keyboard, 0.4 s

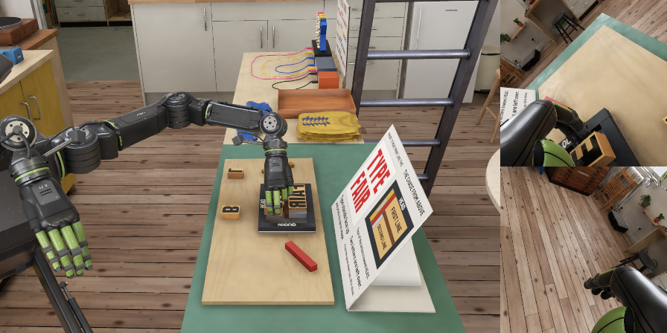R -342 563 751, 0 100 0, 65 0 -76, 96, tips 15 -12 123, 21 106 124, 4 106 125, -13 107 122, -28 104 102. L 43 767 1198, 8 100 0, 3 -1 100, 27, tips 15 -26 124, 24 -68 125, 6 -68 125, -10 -43 56, -22 -42 51. Base. Camera 828, -1 47 88, 100 3 0

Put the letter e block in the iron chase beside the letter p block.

L> d6 f5 x15
